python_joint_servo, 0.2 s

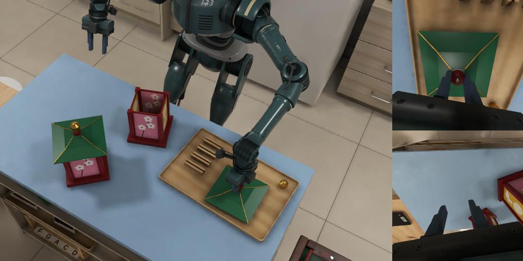R joints 99 75 -88 134 -95 82 -135, 386 -261 207, 33 9 -94, -24 97 0, 46. L joints 94 56 -113 64 -79 73 -94, 530 464 63, 0 0 -100, -99 17 0, 25. Torso joints 374. Base. Camera 1278 724 1355, -53 -31 -79, -54 84 3
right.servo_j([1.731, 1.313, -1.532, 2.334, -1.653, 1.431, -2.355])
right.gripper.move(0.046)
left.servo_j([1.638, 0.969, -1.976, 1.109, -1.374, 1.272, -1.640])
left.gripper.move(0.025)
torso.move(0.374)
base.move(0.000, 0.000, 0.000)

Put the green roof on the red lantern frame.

right.servo_j([1.731, 1.315, -1.532, 2.335, -1.653, 1.431, -2.355])
left.servo_j([1.651, 0.974, -1.974, 1.117, -1.376, 1.286, -1.636])
left.gripper.move(0.000)
